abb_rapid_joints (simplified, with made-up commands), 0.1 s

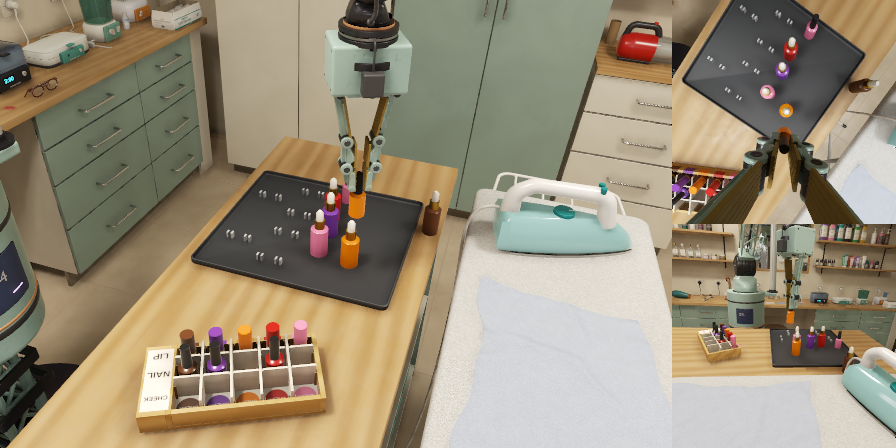R joints -18 33 100 1 46 -99, 761 244 238, 1 1 -100, 89 45 1, 14. Torso joints 148. Camera 956 -569 729, -22 78 -58, 95 30 4
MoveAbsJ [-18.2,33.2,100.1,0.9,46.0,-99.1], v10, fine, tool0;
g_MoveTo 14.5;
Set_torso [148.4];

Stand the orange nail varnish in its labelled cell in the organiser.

MoveAbsJ [-14.7,31.4,103.5,0.0,45.3,-101.9], v400, fine, tool0;
g_MoveTo 9.7;
